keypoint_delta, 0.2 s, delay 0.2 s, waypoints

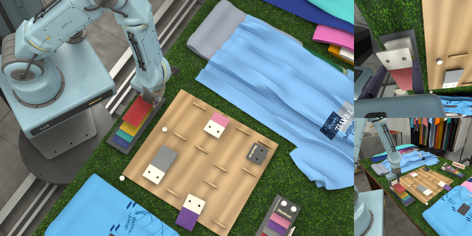R -38 1348 634, 1 100 -1, 86 -1 -51, 57. Base. Camera 2179, 2 92 39, 100 -2 0

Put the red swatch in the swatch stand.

R500520500508500495492500505 B500500500
